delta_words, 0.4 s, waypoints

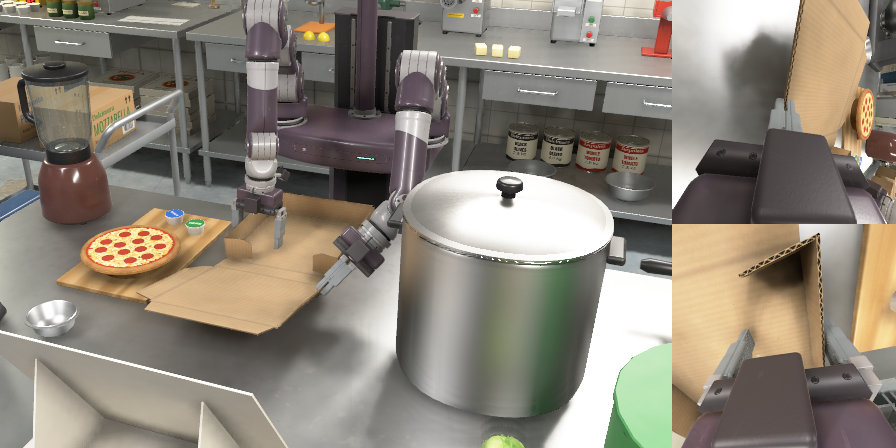R -173 802 1528, -7 100 -4, -93 -6 36, 94. L -16 758 1237, -70 65 -31, -71 -57 41, 3. Base. Camera 1681, 0 45 89, 100 -1 0

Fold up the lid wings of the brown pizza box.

R left 1 down 3 near 1 tipleft 1 open 1 L right 11 up 43 away 38 tipnear 11 cw 7 tipright 6 close 3 B500500500
